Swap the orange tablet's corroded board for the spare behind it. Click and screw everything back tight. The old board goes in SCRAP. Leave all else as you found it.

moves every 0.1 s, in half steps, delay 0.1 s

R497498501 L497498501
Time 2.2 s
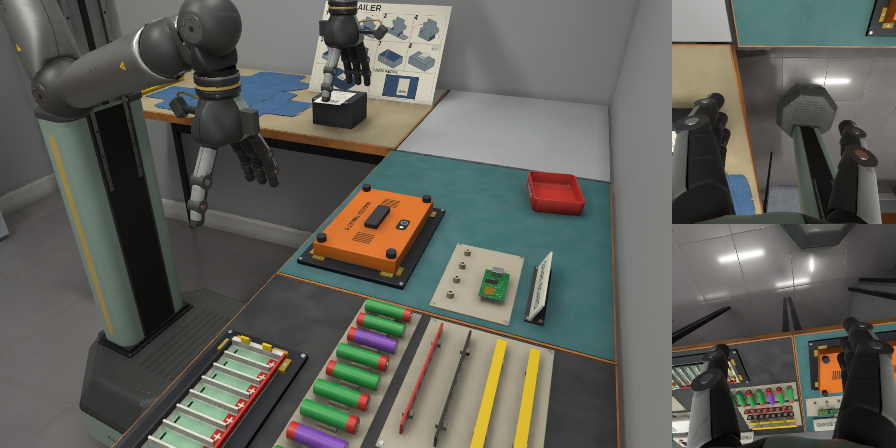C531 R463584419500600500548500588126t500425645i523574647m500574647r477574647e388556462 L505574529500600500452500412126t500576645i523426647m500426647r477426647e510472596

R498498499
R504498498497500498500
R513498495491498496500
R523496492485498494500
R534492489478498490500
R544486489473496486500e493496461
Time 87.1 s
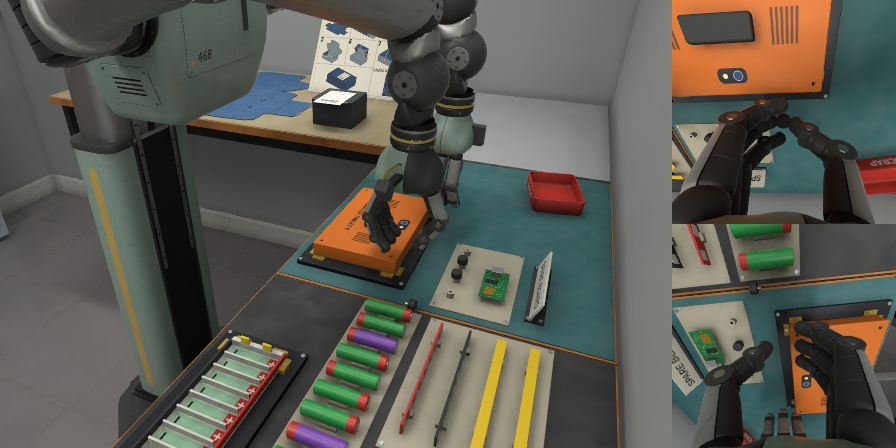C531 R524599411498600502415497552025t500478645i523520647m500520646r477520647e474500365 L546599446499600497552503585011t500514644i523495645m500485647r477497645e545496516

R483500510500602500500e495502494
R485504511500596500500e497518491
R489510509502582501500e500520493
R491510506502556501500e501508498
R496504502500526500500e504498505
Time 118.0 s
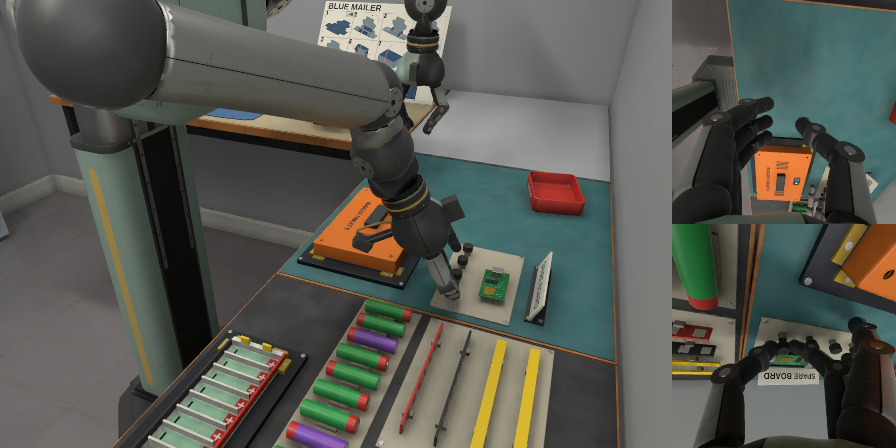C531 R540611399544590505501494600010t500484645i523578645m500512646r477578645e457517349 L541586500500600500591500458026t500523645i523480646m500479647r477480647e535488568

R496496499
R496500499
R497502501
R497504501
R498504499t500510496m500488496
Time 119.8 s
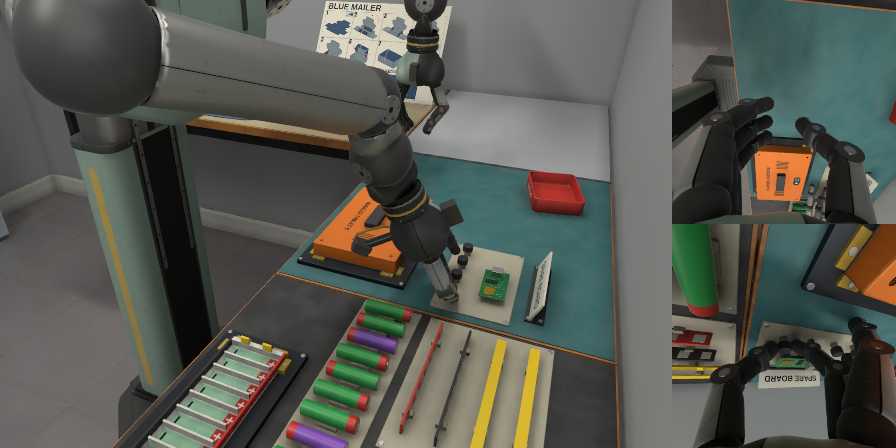C531 R540612398544589506501493600013t500484644i523578645m500515648r477578645e456518348 L541586500500600500591500458026t500523645i523480646m500479647r477480647e535488568

Rt500498500m500502500
Rt500494500i500504498m500506500r500505498
Rt500493500i500514492m500507499r500514492
Rt500495500i500514492m500505499r500517491
Ri500513491r500516490
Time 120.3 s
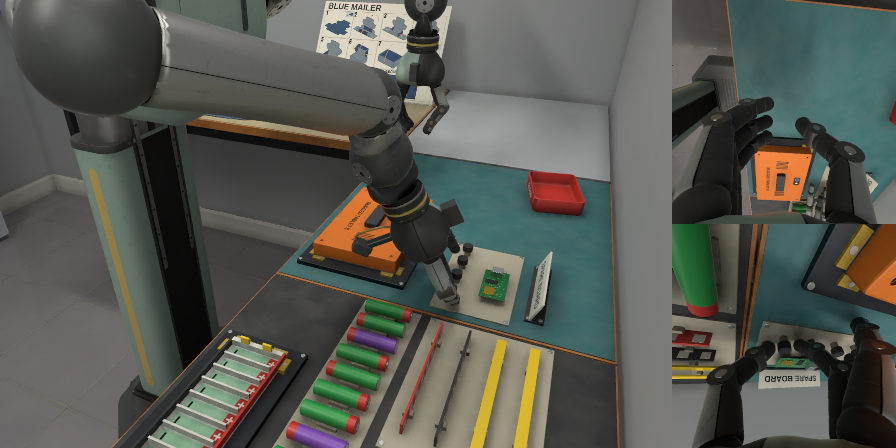C531 R540612398544589506501493600023t500479645i523583643m500520647r477583642e456518348 L541586500500600500591500458026t500523645i523480646m500479647r477480647e535488568

Ri500512491r500511492
Ri500510493r500506495
R497482501r500503497
R496460502i500503497m500499500r500504496
R487446523499486504500
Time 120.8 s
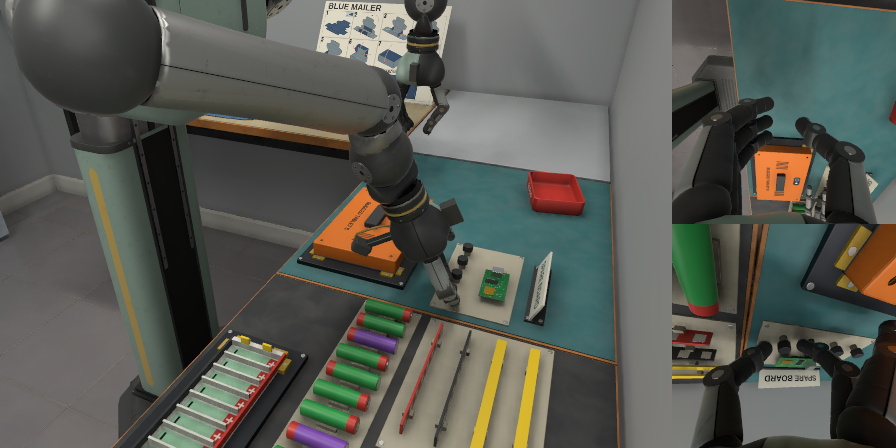C531 R540611398544589506501493600028t500477645i523601630m500522646r477599632e456518348 L541586499500600500591500458026t500523645i523480646m500479647r477480647e535488568

R472444551496466512500i500501499
R460458575492446519500e535456527
R456478589487432525500e559454545
R453492596483426527500
R452498598480424525500
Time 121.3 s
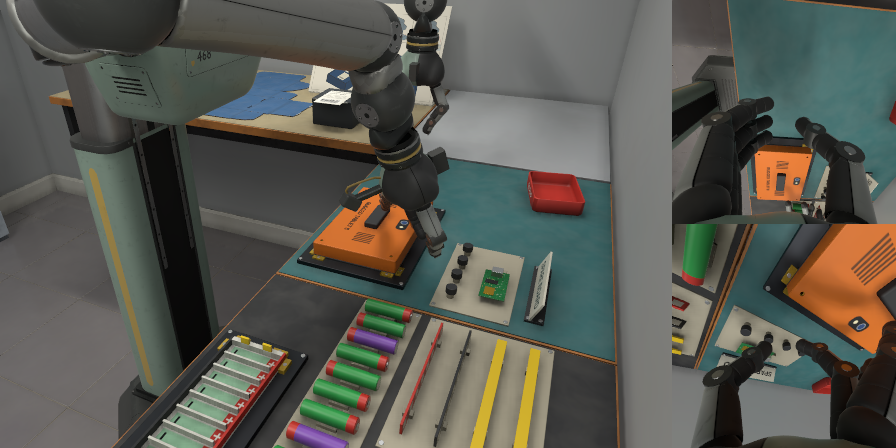C531 R532600413528595515465496594027t500477645i523603629m500522646r477599632e462507353 L541586499500600500591500458026t500523645i523480646m500479647r477480647e535488568

R452498598478424521500
R452498594477428516500
R458500578479440512500e566470594
R470506554484458509500
R482506529491476503500
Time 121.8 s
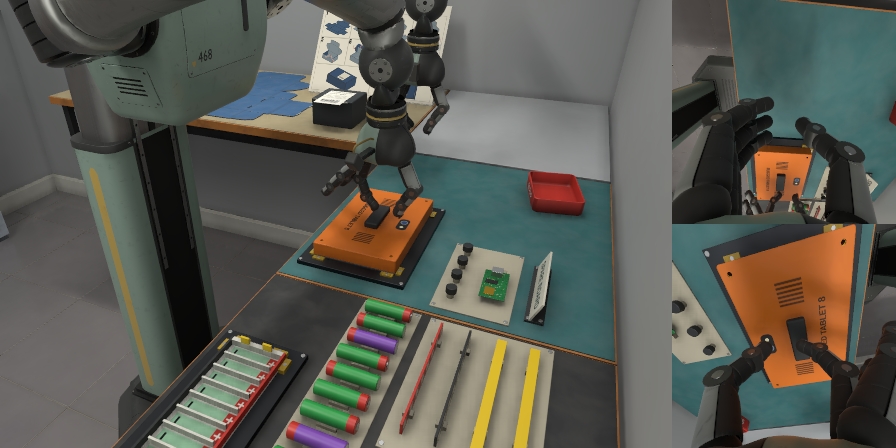C531 R519600438502600504414499551027t500477645i523602629m500522646r477599632e483498377 L542586500500600500591500458026t500523645i523480646m500479647r477480647e535488568

R492502509497490501500
hold
hold
hold
Rt500495502i500498502m500505502r500502499
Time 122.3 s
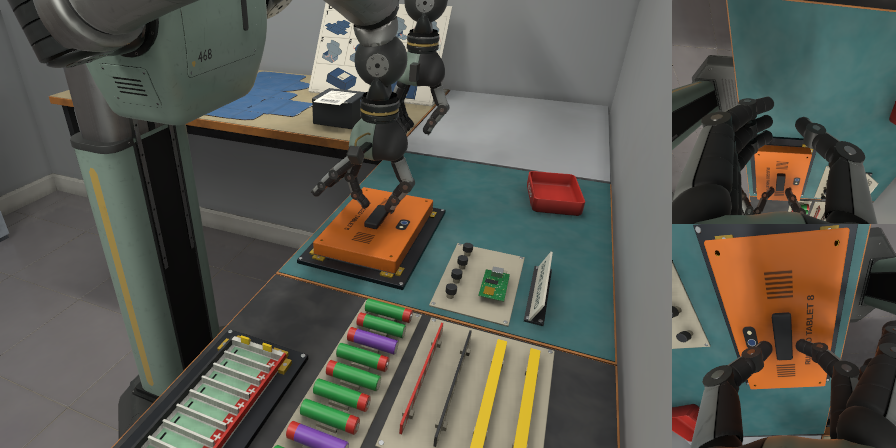C531 R517601442500600500409500541027t500477645i523602629m500522646r477599632e487497382 L541586499500600500591500458026t500523645i523480646m500479647r477480647e535488568

Rt500481505i500490507m500519504r500494504
R498498499t500464505i500480514m500532504r500483511
Rt500458500i500476514m500543499r500477513
Rt500464496i500481510m500531497r500481510
Rt500477494m500521495r500489505
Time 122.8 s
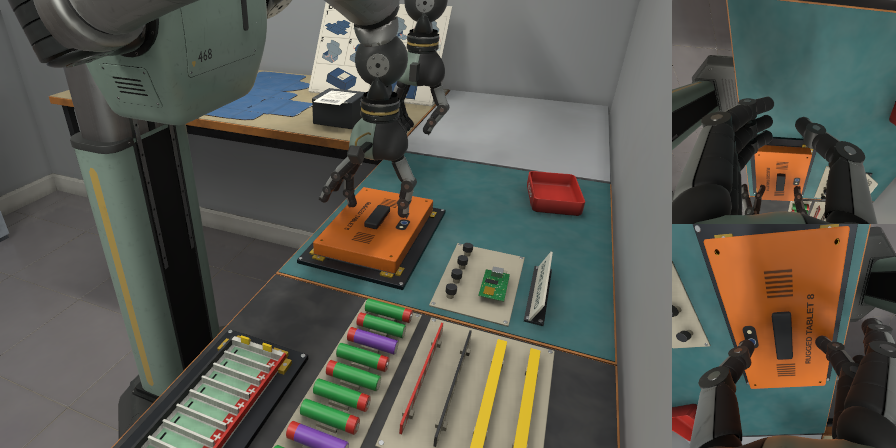C531 R517600442500600500409500541088t500447650i523585641m500553651r477585642e487497382 L541586500500600500591500458026t500523645i523480646m500479647r477480647e535488568

Rt500488496
hold
Rt500498499i500498501m500500499
Rt500503499i500495500m500496500r500495500
Rt500507499i500492500m500492500r500492500
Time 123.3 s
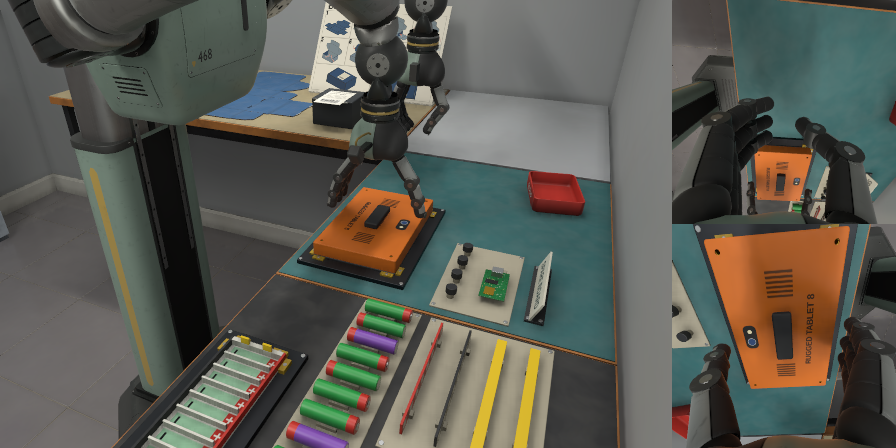C531 R517600442500600500409500541126t500426645i523574646m500573646r477574646e487497382 L541586500500600500591500458026t500523645i523480646m500479647r477480647e535488568

Rt500509500i500490500m500490500r500490500
Rt500510500i500490500m500490500r500490500
Rt500509500i500490500m500490500r500490500
Rt500507500i500489500m500490500r500490500
Rt500506500i500489500m500489500r500489500
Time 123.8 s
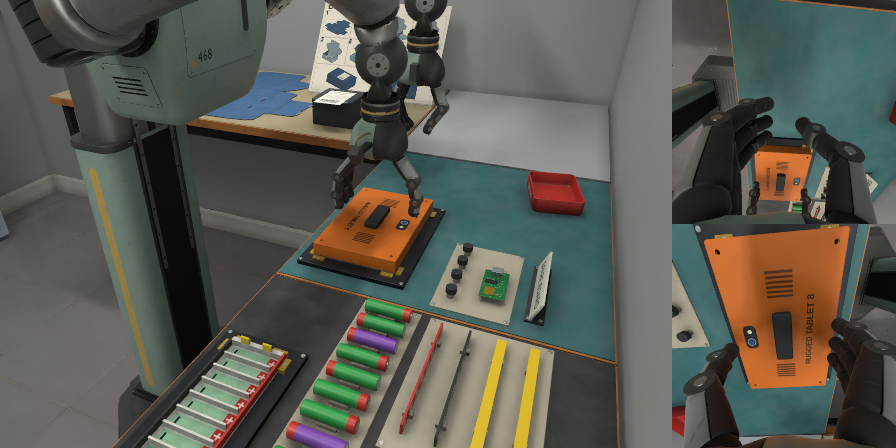C531 R517600442500600500409500541103t500438645i523559647m500559647r477559647e487497382 L541586500500600500591500458026t500523645i523480646m500479647r477480647e535488568

Rt500506500i500489500m500489500r500489500
Rt500507499i500489500m500489500r500489500
Rt500508499i500489500m500489500r500489500
Rt500509500i500488500m500488500r500488500
Rt500509500i500488500m500488500r500488500
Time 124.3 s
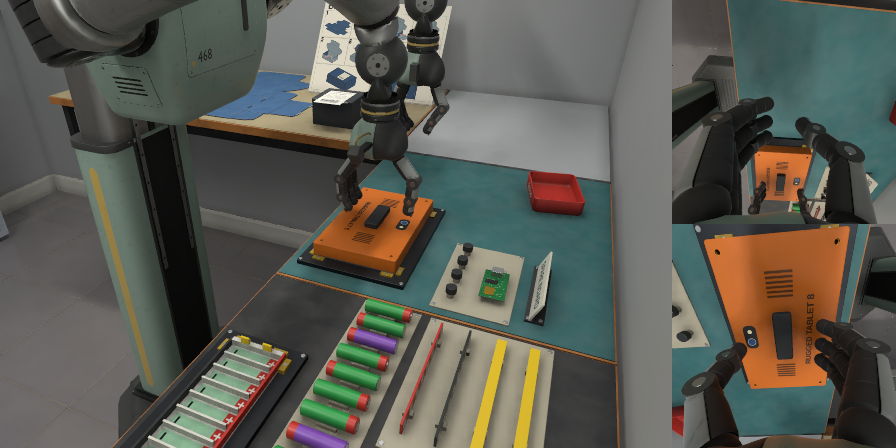C531 R517600442500600500409500541077t500447645i523542647m500542647r477543647e487497382 L541586500500600500591500458026t500523645i523480646m500479647r477480647e535488568

Rt500510500i500488500m500488500r500488500
Rt500510500i500495500m500495500r500495500
Rt500510500i500495500m500495500r500495500
Rt500510500r500496500
Rt500511500
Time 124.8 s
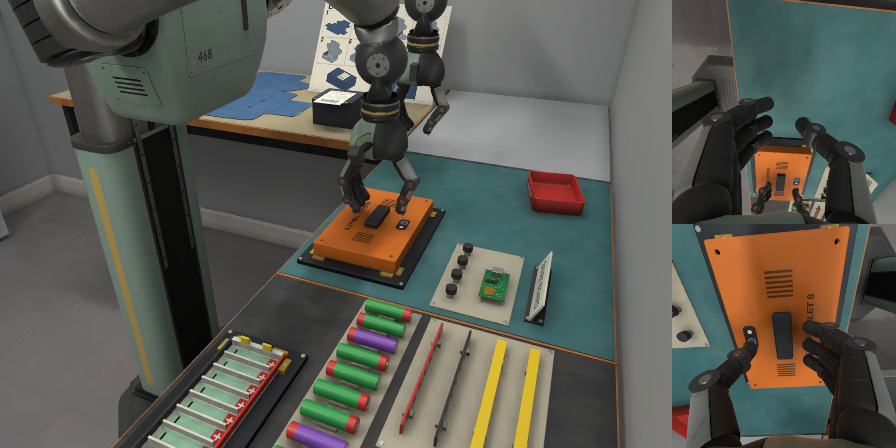C531 R517600442500600500409500541051t500460645i523529647m500529647r477530647e487497382 L541586500500600500591500458026t500523645i523480646m500479647r477480647e535488568

Rt500502499i500497499m500498499
Rt500501500i500499500m500499500
Rt500503500
Rt500502500r500499500
Rt500505499i500498499m500498499r500498499
Rt500502500i500500499m500501500r500501500
Ri500499500m500499500r500500499
Rt500501500i500502500m500502500r500502500
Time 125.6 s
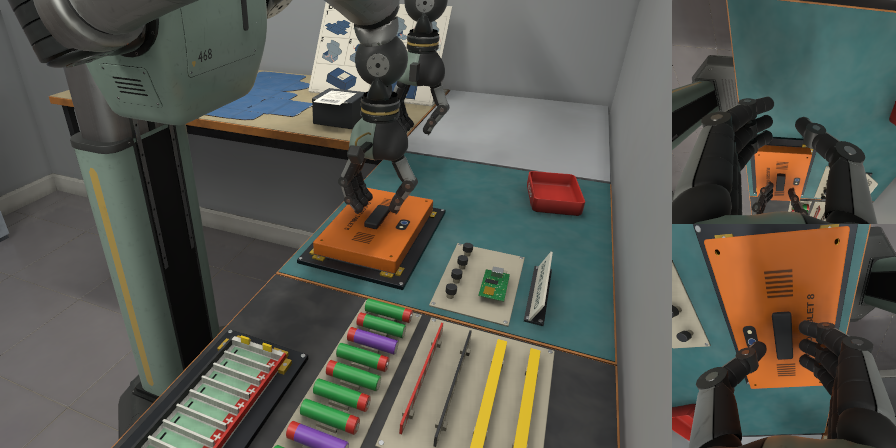C531 R517600442500600500409500541038t500470645i523526646m500526646r477526646e487497382 L541586500500600500591500458026t500523645i523480646m500479647r477480647e535488568

Ri500501500m500501500r500501500
Rt500501500i500501500
R497500498
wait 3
Lt500504502i500493502m500496501r500493502
Lt500519505i500470504m500481504r500476505
R498498499 Lt500536505i500442497m500463504r500448500
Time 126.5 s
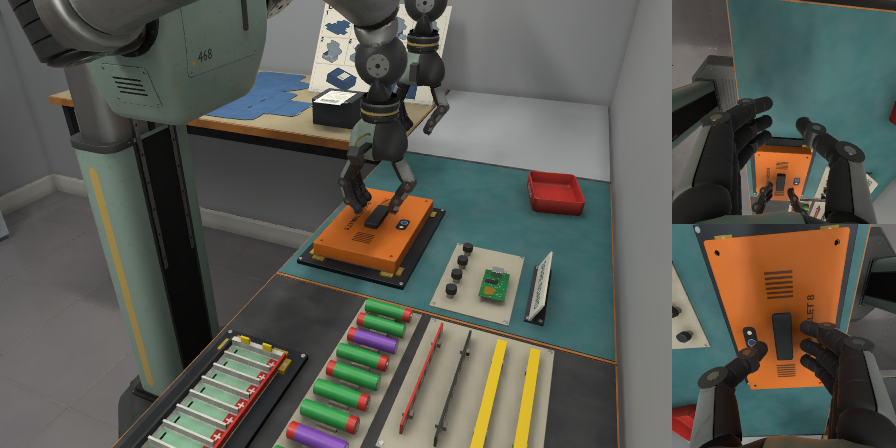C531 R517601442500600500409500541037t500471645i523526646m500527646r477527646e486497382 L541586500500600500591500458030t500525646i523475648m500477647r477476648e535488568

Lt500542500i500434485m500455499r500430482
Lt500536496i500455484m500465496r500445479
Lt500524494m500481495
Lt500513496i500487491r500488491
Li500490493
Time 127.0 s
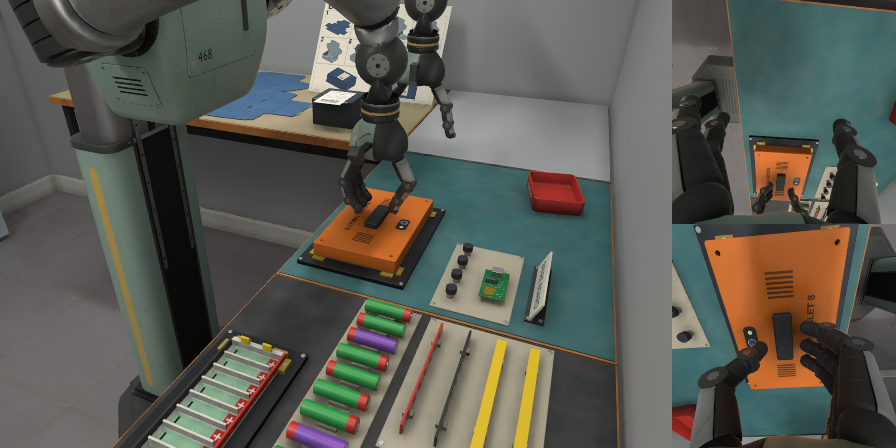C531 R517601442500600500409500541037t500471645i523526646m500527646r477527646e486497382 L541586500500600500591500458126t500571646i523406636m500427647r477400632e535488568

Lr500498498
R497506501
R497516501500502500500 Lr500497497
R498520499
R498520499
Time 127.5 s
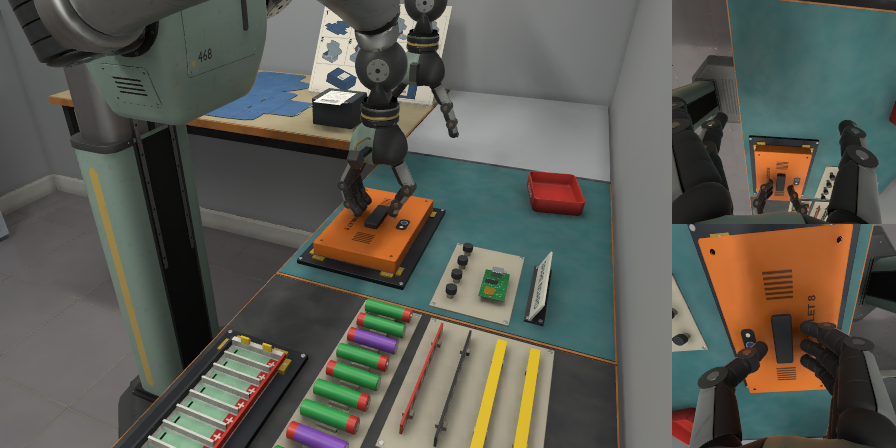C531 R517603442500600500409500542037t500471645i523526646m500527646r477527646e487498382 L541586500500600500591500458126t500576645i523398629m500426646r477400631e535488568

R497512501
R497504501
Rt500502500i500499500m500498500r500498500
Rt500505500i500496500m500496500r500496500
hold
Rt500505500m500496500r500496500
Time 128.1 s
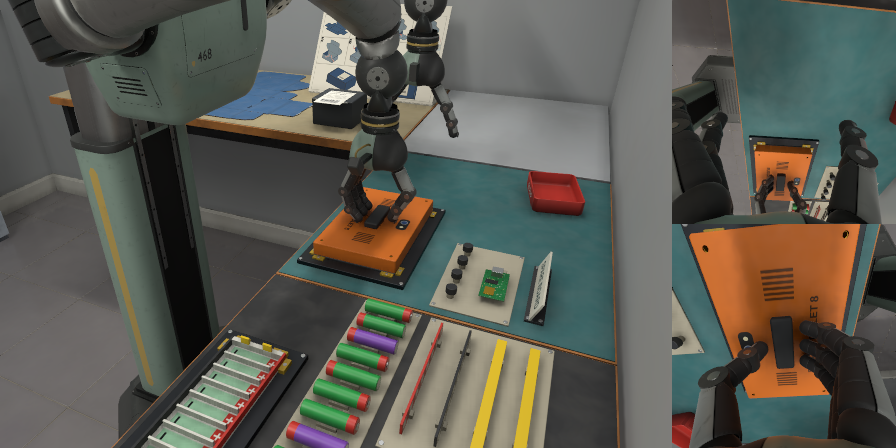C531 R517605442500600500409500542035t500473645i523526646m500525646r477525646e488500383 L541586500500600500591500458126t500576645i523398629m500426646r477399631e535488568

Rt500505500i500496500m500496500r500496500
Rm500496500r500496500
Rt500505500i500496500m500496500r500496500
Rm500496500r500496500
Rt500505500i500497500m500496500r500501500
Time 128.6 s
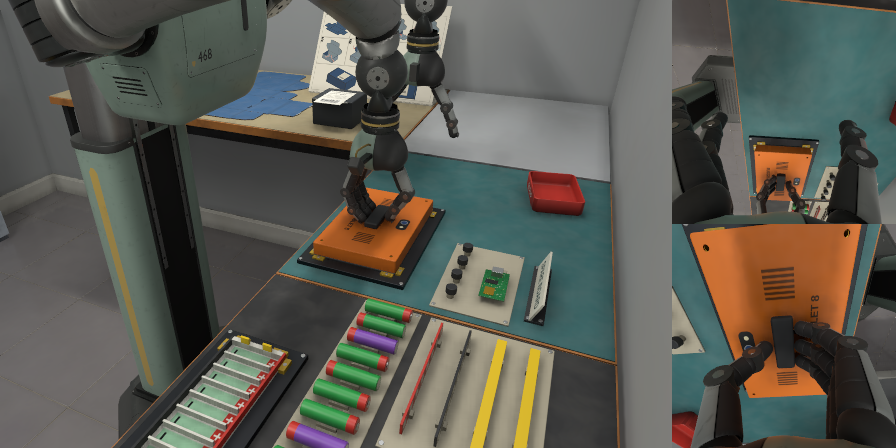C531 R518605442500600500409500542024t500478645i523520646m500520646r477520646e488500383 L541586500500600500591500458126t500576645i523398629m500426646r477399631e535488568

Rt500500501i500496500m500501500r500501500
R497502498t500501500i500501501m500499500r500499500
Rt500509497i500497499m500495499r500495499
Rt500517493i500493497m500491497r500491497
Rt500521490i500490496m500489496r500489496
Rt500520491
Ri500490497m500489497
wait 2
R497496498
R497492498
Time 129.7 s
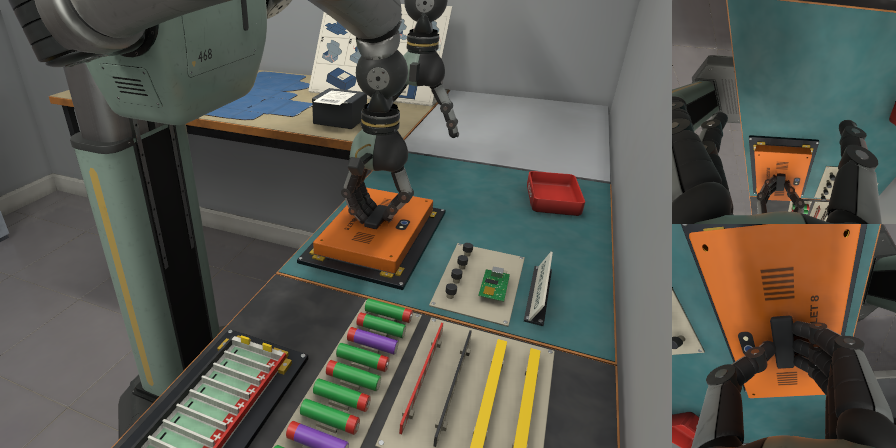C531 R518605442500600500409500542018t500481644i523518646m500518646r477518646e488500383 L541586500500600500591500458126t500576645i523398629m500426646r477399631e535488568

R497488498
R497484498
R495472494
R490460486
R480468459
